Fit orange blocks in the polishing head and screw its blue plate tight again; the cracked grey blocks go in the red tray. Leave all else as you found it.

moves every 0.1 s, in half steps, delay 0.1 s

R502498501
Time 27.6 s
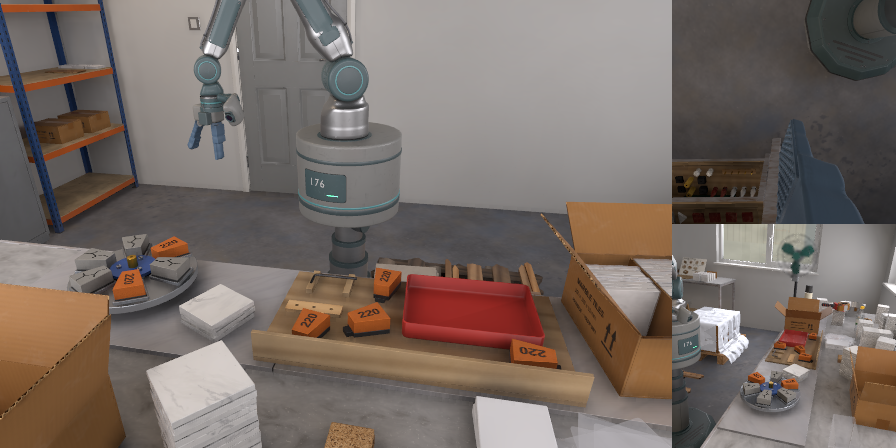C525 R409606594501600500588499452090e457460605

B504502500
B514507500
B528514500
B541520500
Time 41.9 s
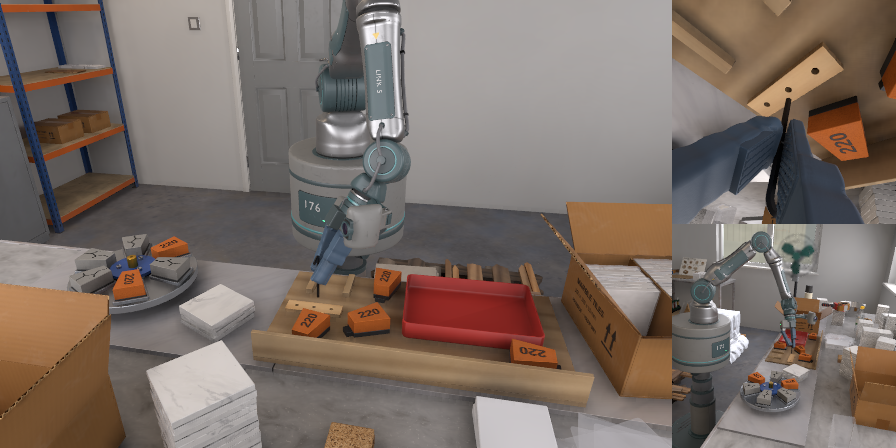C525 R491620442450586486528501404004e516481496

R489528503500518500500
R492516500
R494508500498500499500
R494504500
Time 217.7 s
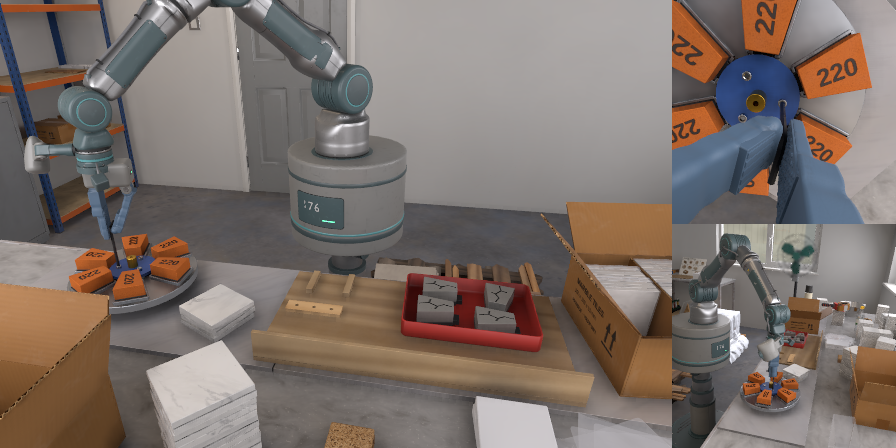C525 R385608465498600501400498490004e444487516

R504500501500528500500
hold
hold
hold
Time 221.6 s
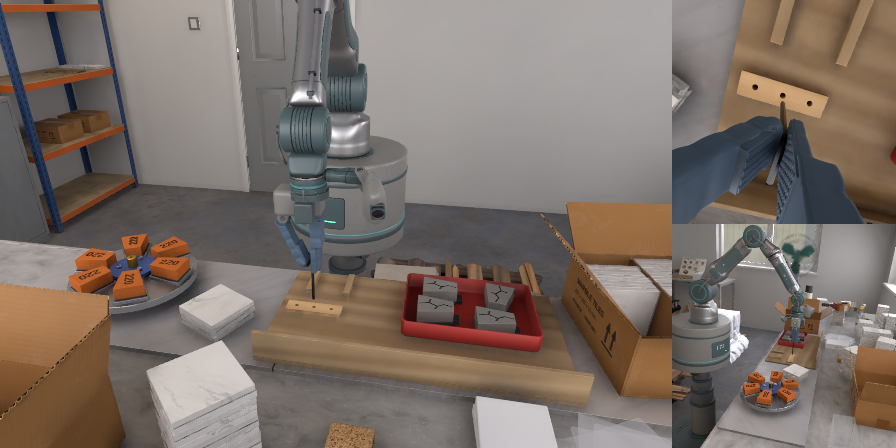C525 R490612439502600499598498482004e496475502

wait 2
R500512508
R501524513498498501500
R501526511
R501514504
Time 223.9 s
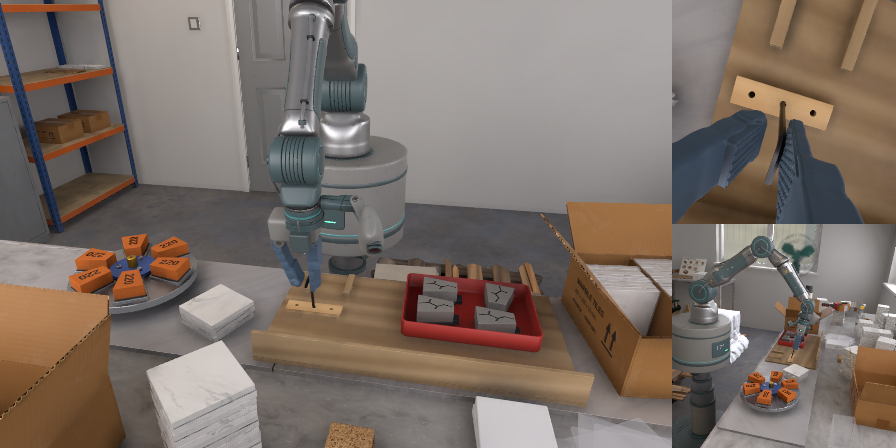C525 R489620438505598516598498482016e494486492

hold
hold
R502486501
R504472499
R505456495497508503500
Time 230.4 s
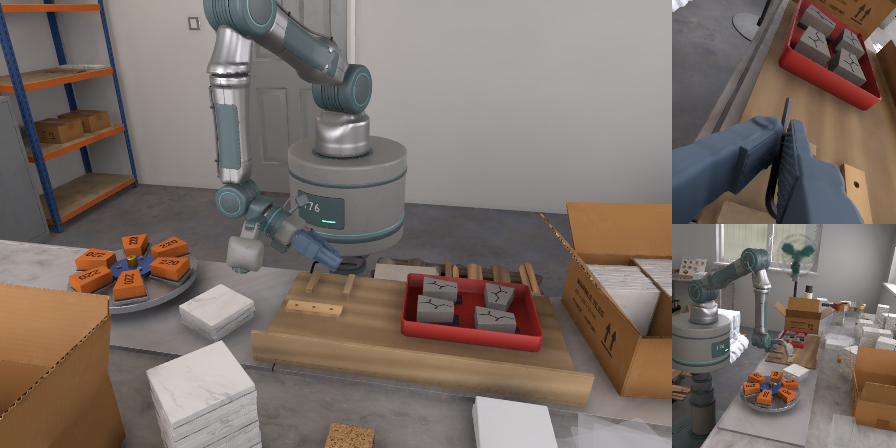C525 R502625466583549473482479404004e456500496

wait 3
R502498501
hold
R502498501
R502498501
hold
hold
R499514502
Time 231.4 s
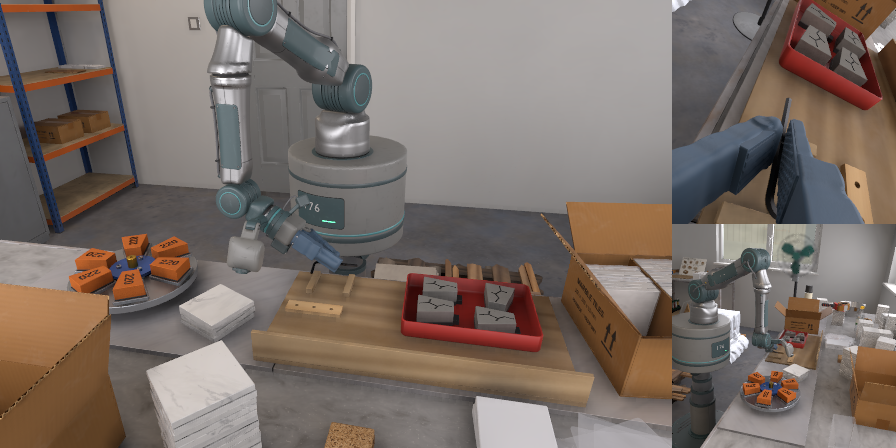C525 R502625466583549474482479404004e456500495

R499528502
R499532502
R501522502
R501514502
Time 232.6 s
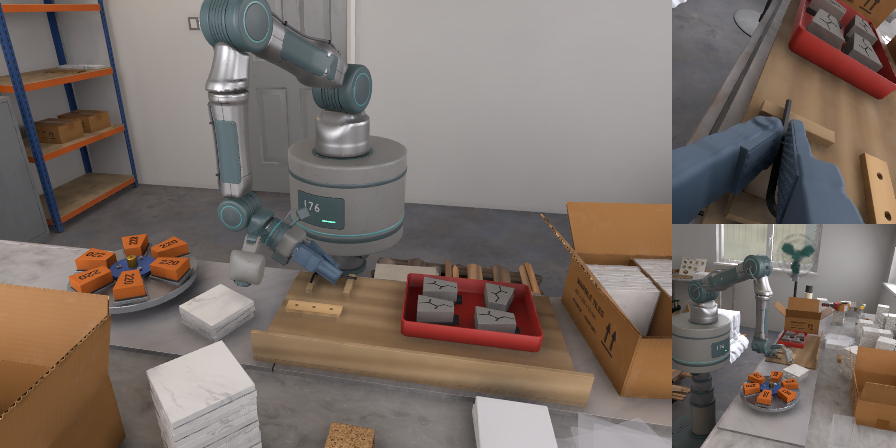C525 R502633466583549474482479404004e454506492

R501498502
hold
R499496502
hold
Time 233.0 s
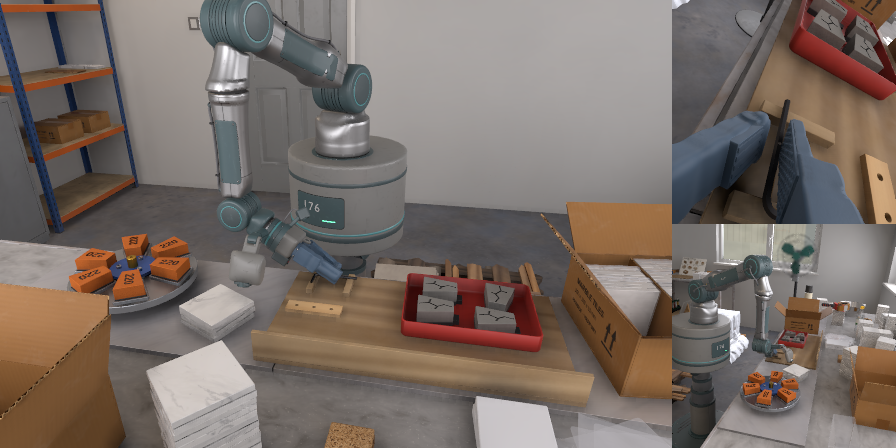C525 R502633466583549474483479404013e454507492

hold
R500492500
R496484499
R489470501
R482456506
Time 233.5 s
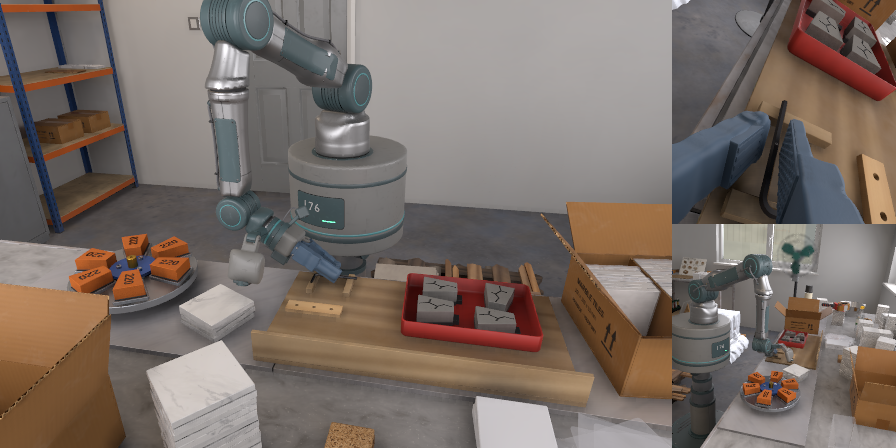C525 R501631466583549474483479404013e454504494

R479442509500500500537
R477432510
R479422511
R477414510
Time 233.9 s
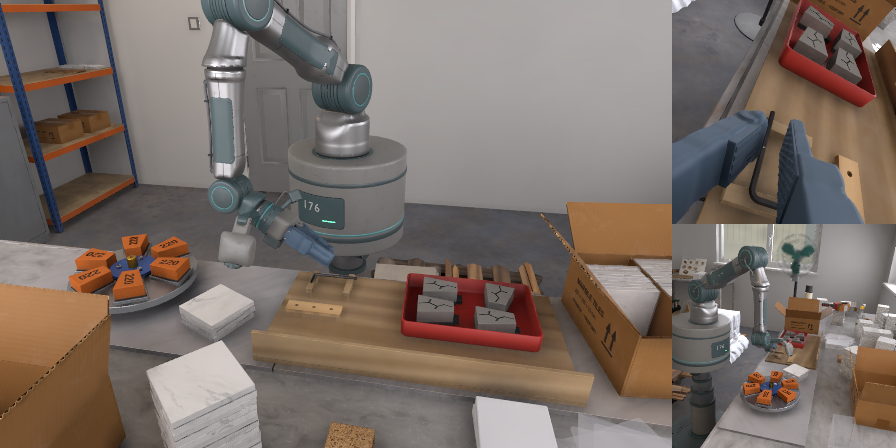C525 R497619467583549474482479404034e455493502

R480418511
R485434510
R490456506
hold
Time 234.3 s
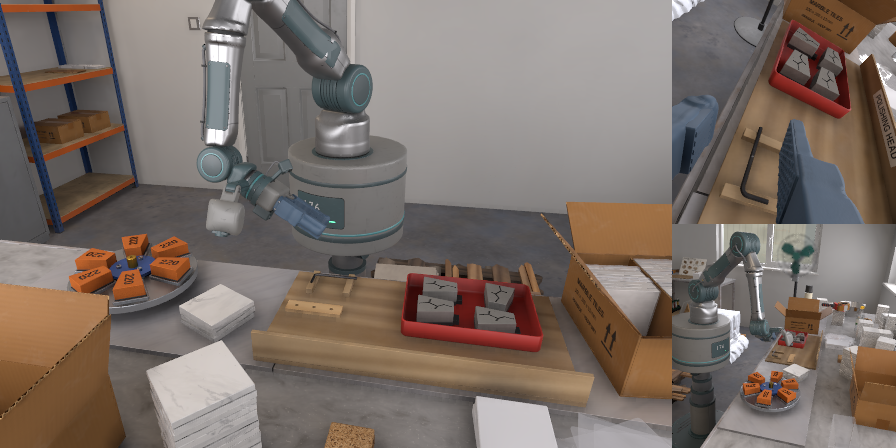C525 R493605469583549474482479404050e457482510

hold
hold
hold
hold
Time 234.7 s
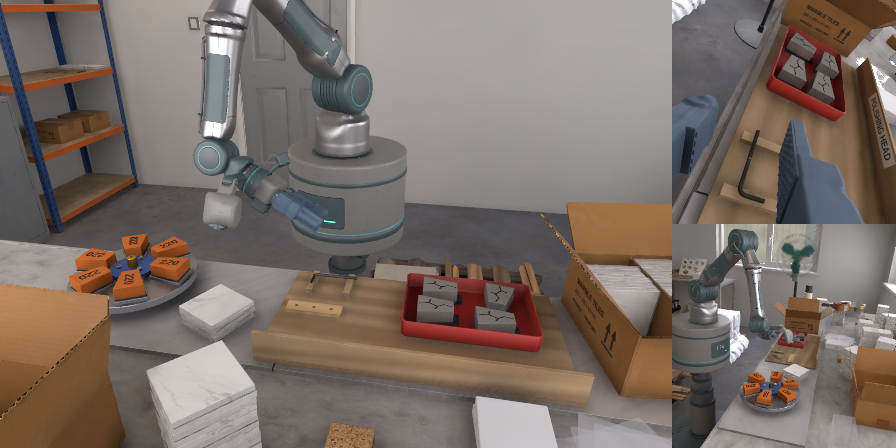C525 R492603469583549474482479404050e457482510

hold
hold
hold
hold
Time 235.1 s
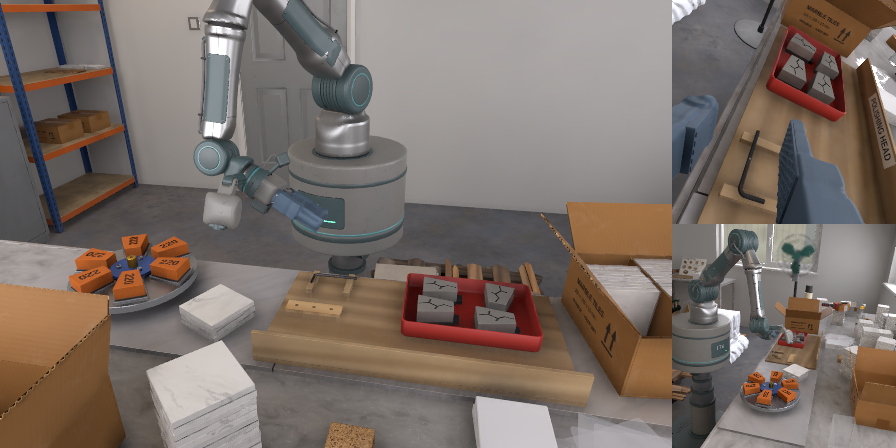C525 R492603469583549474482479404050e457482510

hold
hold
hold
hold
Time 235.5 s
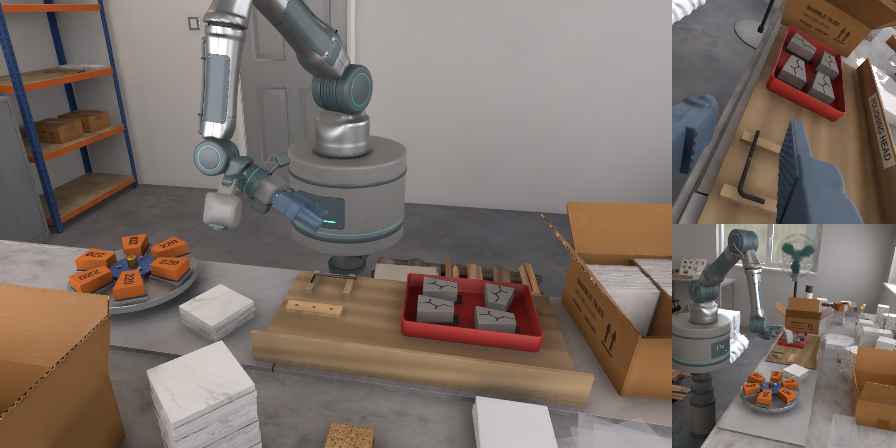C525 R492603469583549474482479404050e457482510

done
